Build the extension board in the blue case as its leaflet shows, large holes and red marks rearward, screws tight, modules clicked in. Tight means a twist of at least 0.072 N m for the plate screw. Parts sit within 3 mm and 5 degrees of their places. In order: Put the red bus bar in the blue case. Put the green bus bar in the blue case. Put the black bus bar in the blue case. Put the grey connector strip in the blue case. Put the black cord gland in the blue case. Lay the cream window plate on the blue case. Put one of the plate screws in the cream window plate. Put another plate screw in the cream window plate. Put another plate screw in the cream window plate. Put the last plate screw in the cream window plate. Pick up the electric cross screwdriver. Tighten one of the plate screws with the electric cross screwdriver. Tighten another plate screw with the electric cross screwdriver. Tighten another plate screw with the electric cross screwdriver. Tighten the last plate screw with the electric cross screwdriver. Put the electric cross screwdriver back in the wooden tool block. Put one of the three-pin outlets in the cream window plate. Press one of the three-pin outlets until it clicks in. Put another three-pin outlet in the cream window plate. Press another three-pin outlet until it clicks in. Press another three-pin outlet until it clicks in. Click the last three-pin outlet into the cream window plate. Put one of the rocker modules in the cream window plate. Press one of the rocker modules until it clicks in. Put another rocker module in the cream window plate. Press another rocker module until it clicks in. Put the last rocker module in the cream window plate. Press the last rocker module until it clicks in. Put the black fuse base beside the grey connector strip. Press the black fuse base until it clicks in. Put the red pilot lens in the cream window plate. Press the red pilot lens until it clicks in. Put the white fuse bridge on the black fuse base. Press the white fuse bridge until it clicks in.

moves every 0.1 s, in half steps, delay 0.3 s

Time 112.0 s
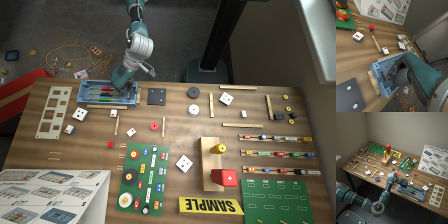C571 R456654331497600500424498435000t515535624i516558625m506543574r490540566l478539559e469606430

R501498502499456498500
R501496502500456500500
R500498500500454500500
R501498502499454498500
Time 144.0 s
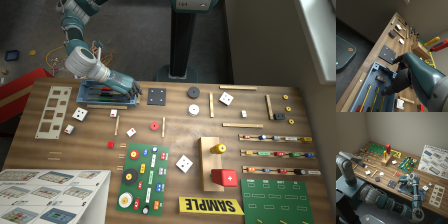C571 R455652329502600497598497482056t515497624i515592626m507544574r490540566l478539560e402615408

R394504482500534500500t501510487i501491490e490472521
R394504482501532502500i500496497e493480513
R396504481503532501500t500503498i500497500e496488502
R396504481503532501500t500502499i500499499e500498496
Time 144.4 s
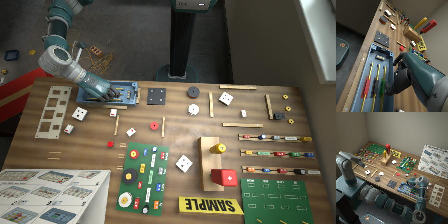C571 R432652325502600498591498459033t516513611i516578609m507544574r490540566l478539560e399607413

R396506481501534502500t500505499i501496498m500499499r500500499l501500499
R396510481501534502500t500501499i500498499m499500500r499500500l501500500
R396512481501532502500t500503500i500497500m500500499r500500499l500500499
R399518482501532502500t500499500i500501501m500500501r500500501l500499500
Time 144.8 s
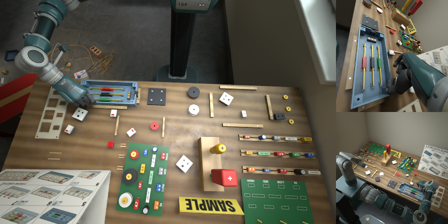C571 R410654320502600499579498439026t516518607i516575608m507544574r490540566l478539560e398606413

R401522483502530504500l500499500
R416522485502526504500l500500501
R435522488501522502500i500501500
R461526493501514502500l500501500
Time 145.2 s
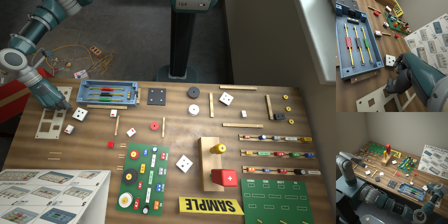C571 R385657316501600500561499420023t516520606i517573607m506544574r490540566l479539559e400610407

R480528497499506503500
R496518500499502503500
hold
hold
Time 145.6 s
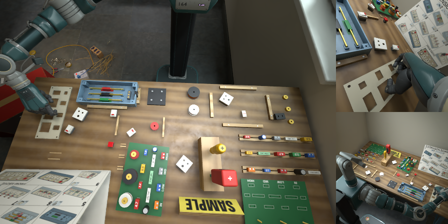C571 R375662314501600500552500414024t516520606i517574608m506544575r490540566l478539560e402613401

hold
hold
hold
hold
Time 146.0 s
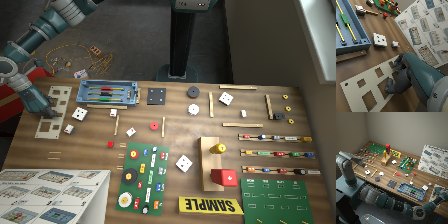C571 R374664313500600500551500414024t516520606i517574607m506544575r490540566l478539560e402613401

R505496502
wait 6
R501506497
R499512494
R502520495
R503520501
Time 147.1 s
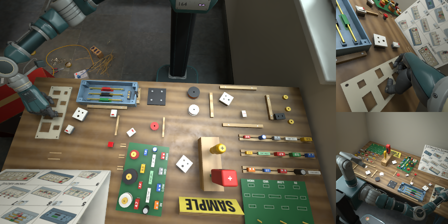C571 R374664313500600500551500414024t516520606i517574607m506544575r490540566l478539560e403614401

R502514504
hold
hold
R504500503t500502500i500498500
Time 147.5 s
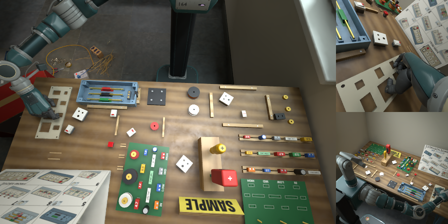C571 R374668312500600500551500414024t516520606i517574607m506544575r490540566l478539560e404615399

Rt500504500i500495500
hold
Rt501503500i501496500
Rt500498500i500495500
Ri500498500
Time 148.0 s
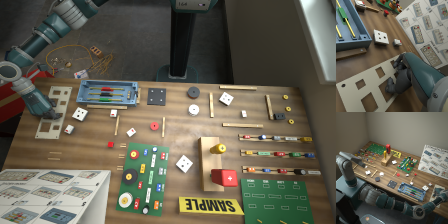C571 R374668312500600500551500414020t516522606i517570607m506544575r490540566l478539560e404616399

Rt500501500m500500499r500500499
Rt501505499i501497499m500500497r500500497l501500498
Rt501507499i501495498l501500497
Rm500500497r500500497
Rt501507498i501493498m500500497r500500497l501500497
Rm500500497r500500497
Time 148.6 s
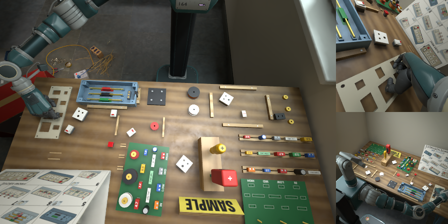C571 R374668312500600500551500414019t516523607i517569607m506544572r490540564l479539558e404615399

Rm500500497r500500497l500500498
Rt501506498m500500497r500500497l500500498
hold
R503498501m500500497r500501497l500501498
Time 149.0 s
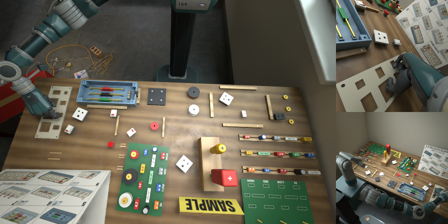C571 R374668312500600500551500414018t516523607i517569608m506544569r490540561l479539555e404615399

R503488501
R503476501m500500497l500501498
R504466503t500504498i500495498m500501498r499501499
R505466504t500502499i500497499r499502500l500501499
R502478504t500503499m500501501l500500501
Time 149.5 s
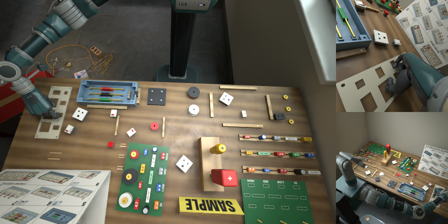C571 R374667312500600500551500414018t517523607i517569608m506544565r490541557l479540553e403615399

Rt500503498i501495498r500501501
Rt500504498m500500501
R504498503t500505498i501494498m500500499r500500499l500501499
Rt500506498i501493497 B500501499
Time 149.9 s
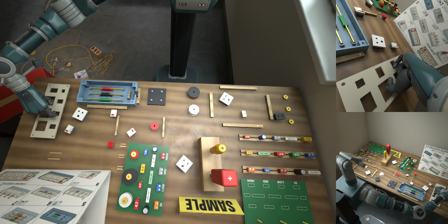C571 R374662312500600500551500414019t517523607i517569608m506545564r490542557l478541552e403613400

B497505491
Rm500500499r500501499 B492514475
B487524457
B483532442
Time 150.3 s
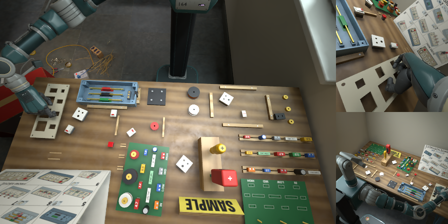C571 R373662313500600500551500414019t516523607i517569608m507545564r490542557l478542551e403613401

B481537434
B480538431
B481536435
B483532443
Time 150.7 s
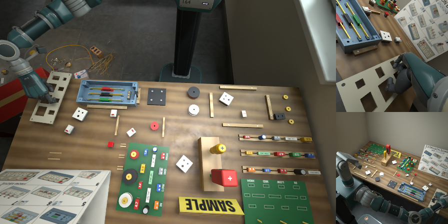C571 R370662338500600500539500408019t516523607i517569608m507545563r490543556l478542551e412613425

B487525456
B492515472
hold
hold
